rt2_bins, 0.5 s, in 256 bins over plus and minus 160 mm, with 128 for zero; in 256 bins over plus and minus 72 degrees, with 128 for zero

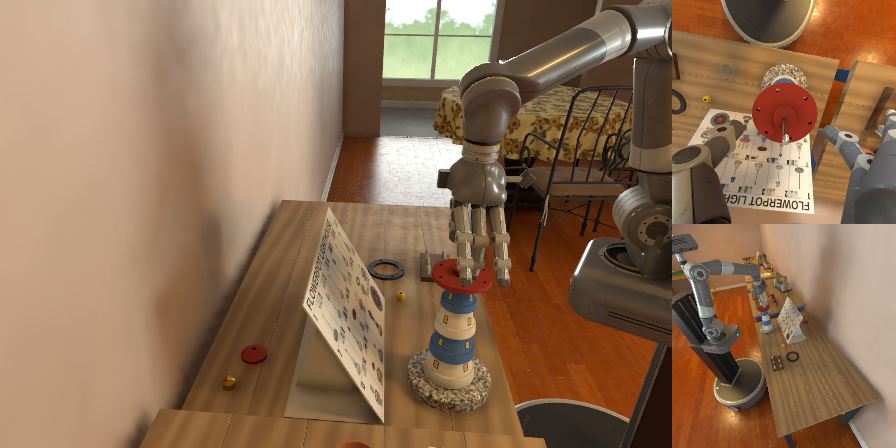R 328 379 321, 2 1 -100, -57 82 0, 109, tips 0 -67 176, 30 125 157, 0 65 178, -30 124 157. Base. Camera 72 1185 759, 50 -75 -43, -83 -56 1

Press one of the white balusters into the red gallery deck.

0 148 121 150 129 129 118 114 128 138 128 128 128 128 128 116 128 128 128 128 128 128 128
